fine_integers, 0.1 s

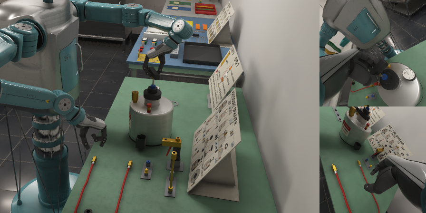R 328 -342 178, 0 0 -100, 87 50 0, 20, tips 15 22 124, 15 72 126, 6 43 74. L 489 32 315, 0 -1 -100, 96 29 0, 18, tips 14 -30 124, 24 -64 125, 6 -63 124. Base. Camera 604 -1276 868, -5 88 -48, 99 10 6
32776,-34175,17844,15768,27142,9,2002,1511,2237,12417,1549,7153,12564,593,4326,7371,48870,3170,31477,18759,25170,-89,1839,1440,-3006,12380,2417,-6436,12497,582,-6254,12442,0,0,0

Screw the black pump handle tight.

32786,-34162,17846,15795,27151,-14,1979,1495,2250,12416,1538,7088,12559,633,4332,7320,48871,3195,32146,18758,25212,5,599,1489,-2950,12382,2419,-6439,12499,585,-6259,12447,-1,11,0
